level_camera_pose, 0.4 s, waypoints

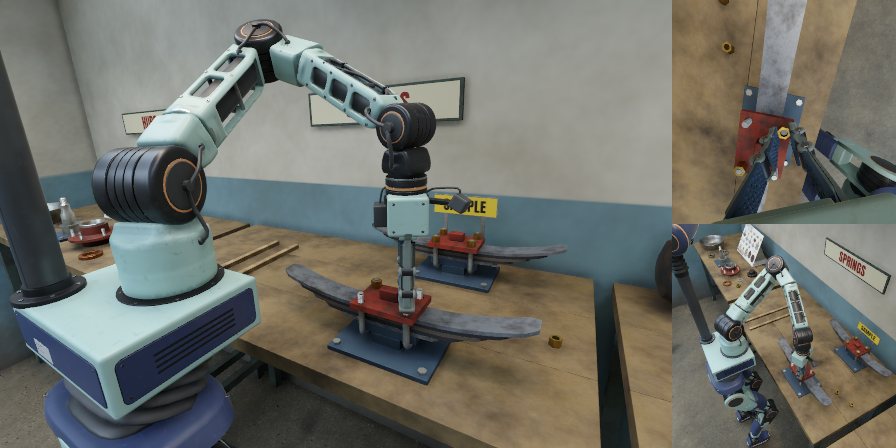R 103 301 544, 0 100 0, -12 0 -99, 18. Base. Camera 431, -2 29 96, 100 6 0
R526575386500600500488500401018 B500500500

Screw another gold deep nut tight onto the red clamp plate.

R526575386500600500488500401029 B500501500
